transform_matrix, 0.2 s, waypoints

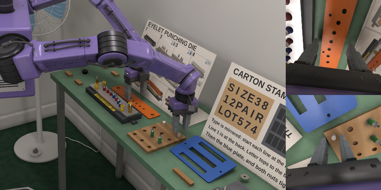R 631 -240 48, 0 0 -100, -100 -8 0, 30. L 540 45 37, 0 0 -100, 94 33 0, 65. Base. Camera 80 -1436 902, 28 83 -49, 96 -27 8
right matrix: 0.080 -0.997 0.001 0.631 -0.997 -0.080 0.000 -0.240 0.000 -0.001 -1.000 0.048; gripper: 0.030
left matrix: -0.331 0.944 0.001 0.540 0.944 0.331 -0.001 0.045 -0.001 0.000 -1.000 0.037; gripper: 0.065
base: 0.000 0.000 0.000

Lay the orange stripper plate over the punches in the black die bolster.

right matrix: 0.082 -0.997 0.002 0.631 -0.997 -0.082 -0.001 -0.240 0.001 -0.002 -1.000 0.048
left matrix: -0.330 0.944 -0.002 0.539 0.944 0.330 -0.004 0.045 -0.003 -0.004 -1.000 0.015
